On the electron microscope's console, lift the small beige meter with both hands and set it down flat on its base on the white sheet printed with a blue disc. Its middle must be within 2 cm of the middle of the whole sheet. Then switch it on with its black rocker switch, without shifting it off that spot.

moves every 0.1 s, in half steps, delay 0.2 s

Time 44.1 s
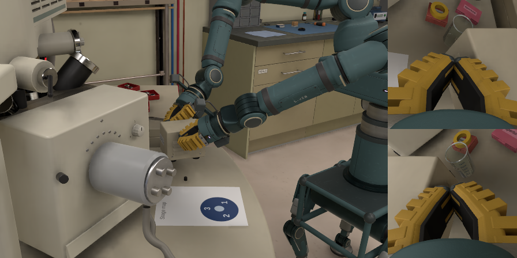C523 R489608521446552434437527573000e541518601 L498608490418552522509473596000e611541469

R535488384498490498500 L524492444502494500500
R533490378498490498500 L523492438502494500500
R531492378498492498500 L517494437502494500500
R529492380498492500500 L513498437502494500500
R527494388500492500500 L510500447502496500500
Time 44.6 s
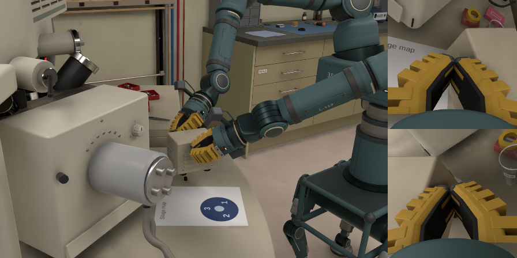C523 R494607497450552431433527569000e543520583 L506606467416552516502474596000e622542458

R526498398500494498500 L508504454504498500500
R525506410498496498500 L503510464
R524516422498496500500 L500522476502500500500
R521526441 L496532496
R519532459 L493536513
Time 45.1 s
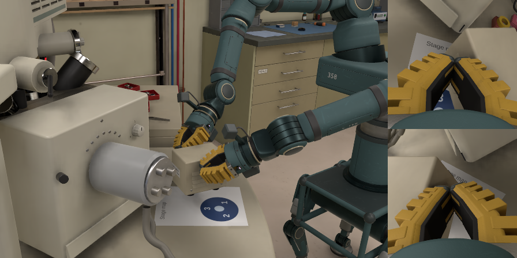C523 R498610477453552429430527566000e547526567 L511609448415552513498474596000e629551455

R516532471 L490534525
R514524475 L488528529
R514516475 L490520529
R514508477 L490512531
hold
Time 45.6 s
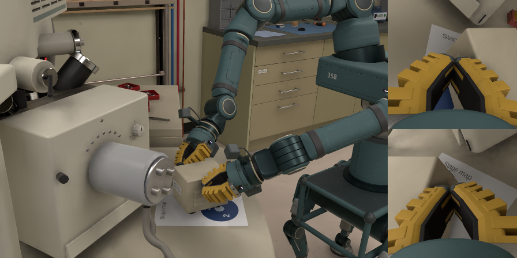C523 R498618475453552428429527566000e548535565 L511618445415552512498474597000e629560458

R514504479 L487504533
hold
hold
R511502483 L490502525
R507500487 L493502517
R504500494 L497500508
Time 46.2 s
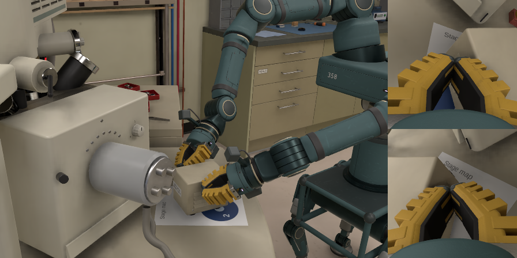C523 R498618475453552428430527566000e548535565 L512618445415552512497473596000e628560459

R502500502500500500500 L500498500
R503500508 L502494494
R511500517 L505486490
R522502524 L509476491496504500500
R538506525500500498500 L508464495492508497500
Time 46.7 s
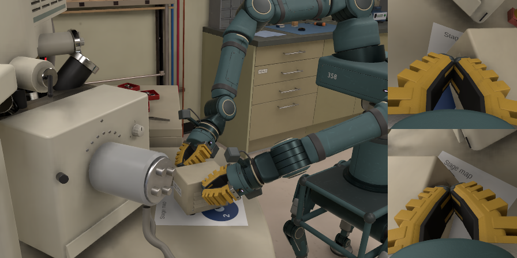C523 R499618476454552428429527565000e547534567 L512617445416552514499473596000e629560458

R554508528 L504454504486514497500
R564510531 L499448518482518497500
R570512527500498498500 L491464537480520496500
R571512517 L484484551480520496500
R564514497502500498500 L480496557482520497500
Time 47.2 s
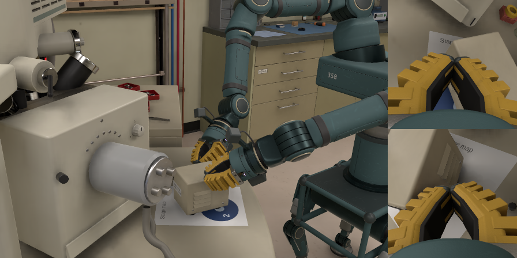C523 R512620484454552428430528565000e546528570 L513606446419555517510484598000e629548454

R552514476502500498500 L482498551482516497500
R539514463 L485500543486514497500e479490516
R527512460 L485502539490510497500e479496516
R517510463 L488510529e483502515
R512508469500498498500 L490510523498502500500
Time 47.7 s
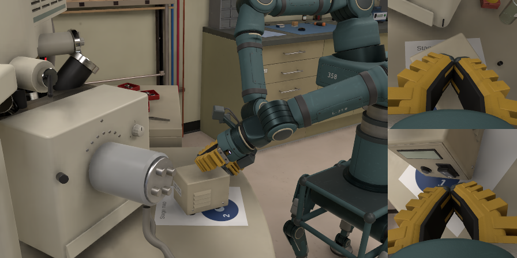C523 R527624480456554428430528565000e549528562 L508605460424561521525499597000e623544458

R508504479 L497512512
R505502486 L498508506
L500506502
R500500498
R500500500
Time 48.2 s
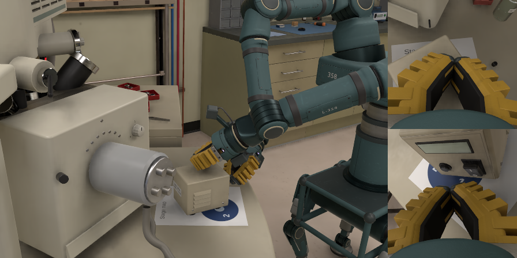C523 R530625474457554428429529565000e551530558 L506608464424562521526500596000e621546460

hold
hold
R496500498 L500504500
R492500497 L500510500
R490500495 L500512500
R490500495 L500510500
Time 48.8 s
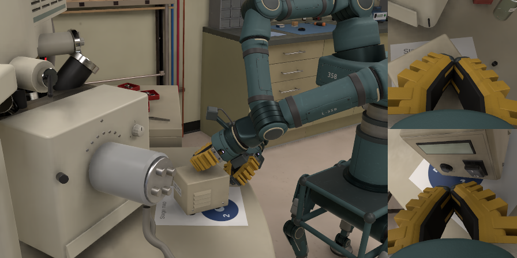C523 R529625473457554428429529565000e551531558 L506609464424562521526500596000e621547460

R490500495 L500514500
R490500495 L502520500
R488498495 L506526502
R485496493 L510530503
R479494490 L514532505
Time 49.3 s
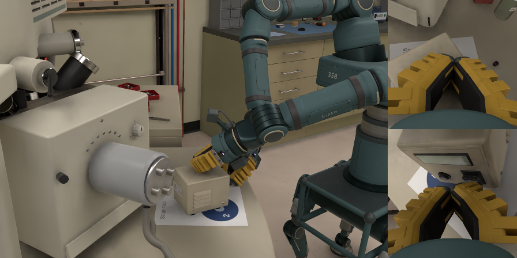C523 R527625472457554428429529564000e551531558 L506609464423560520526501597000e621548460

R477492490 L517534507
R479492490
hold
L515534507
hold
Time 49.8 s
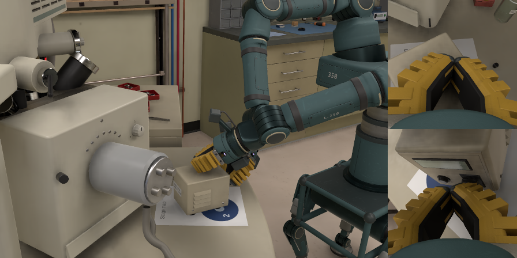C523 R526625472457555428430530565000e551531558 L507609464422559520525500597000e622548460

R479492490
R477492490 L517538509
R475490490 L519542510
R471490488 L521546510
R469488488 L523546512
L523548512
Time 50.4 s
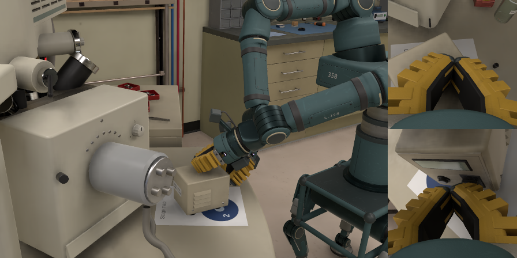C523 R526625472458555428430530565000e551531557 L507609464421558519524501597000e622548459

hold
hold
R484494495 L513542509
R494498500 L506536504
R502502504 L500524502
R510506507 L498512500
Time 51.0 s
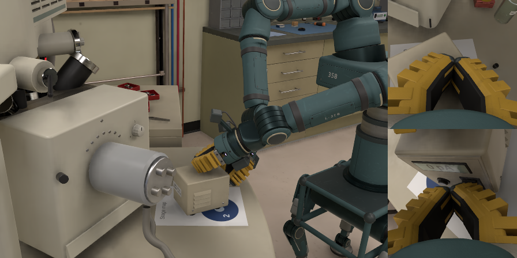C523 R526625472457555428430530565000e551531557 L507609464421559520524500597000e622548460

R519506510 L496498500
R527502512 L496486500
R527498514502500500500 L500472500
R525496516502502498540 L506466498500498500540
R525492518504502494540 L513466493504492496540
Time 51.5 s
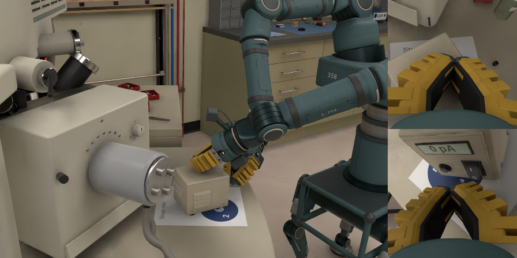C523 R531625474457554428429529565000e551529558 L506607464424562521526500596000e621544459

R522488522507502492540e497470508 L521468490509488491540
R520478530507504492540e495464516 L535466485511484489540
R517470537509504491540 L546464477511482489540
R513464541509504491540 L554466474511482489540
R509464539507504492540 L556472474511484491533
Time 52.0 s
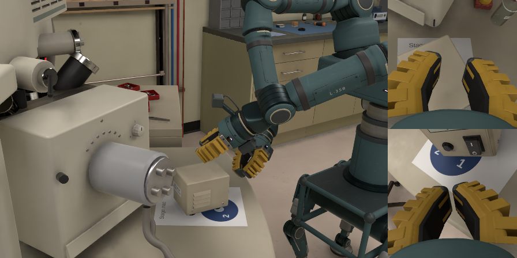C523 R537621481458560432433529568027e550520561 L512598461426565517516492598050e625526455

R504468532506502494532 L550480476509488493500
R500470528506502494500 L546486479507490492500
R500472524 L539490483505492492500
R498476522502502496500 L533490485504494494500
R499482518 L527492488
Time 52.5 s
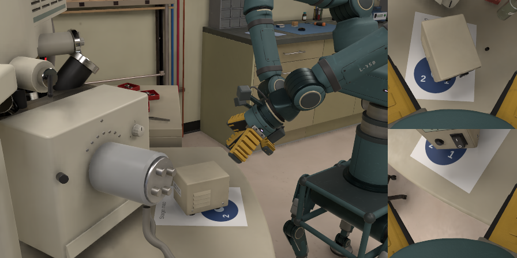C523 R538612490460567437436529572087e551507566 L526592455429570513502484599087e633512451

R499488512502500498500 L521494490502498498500
R500494506 L510498495
R498498502
hold
L500500500
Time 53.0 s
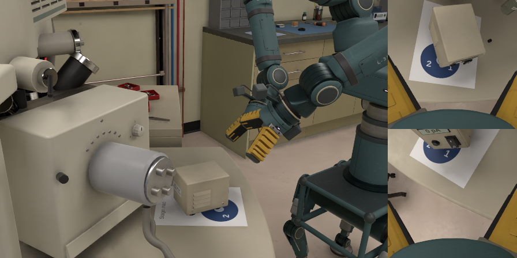C523 R538608494461569439437529572087e551503568 L532590453430571512499482598087e637509449

hold
hold
R500500500
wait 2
L500500500500498500500
hold
L500500500500500500500
hold
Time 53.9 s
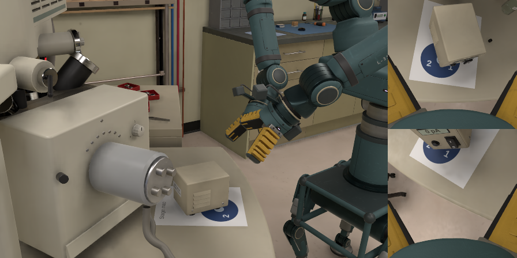C523 R538608494461569439437529572087e551503568 L532590453430571512498482598087e636509450

L500500500
hold
hold
hold
hold
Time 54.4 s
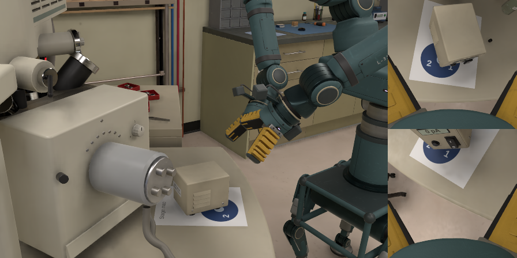C523 R538608494461569439437529572087e551503568 L532590453430571512498482598087e637509449

done
